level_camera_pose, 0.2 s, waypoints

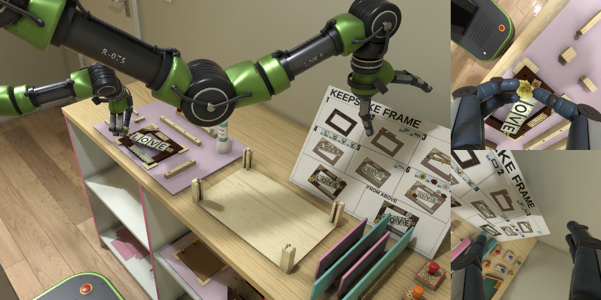R 383 442 757, 69 71 16, 69 -71 16, 126, tips 0 -75 146, 12 74 147, -12 74 147. L -326 716 1068, 0 100 1, 17 -1 99, 17, tips 0 18 128, 12 -17 130, -12 -15 131. Base. Camera 769, 0 60 80, 100 -1 0
R596610439569571516569429516126t500500500i500500500m500500500 L419679517500600501517499599017t500500500i500500500m500500500 B500500500

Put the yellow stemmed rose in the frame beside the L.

R596611439 L418679517500600500516500599002t500491496i500508496m500508495
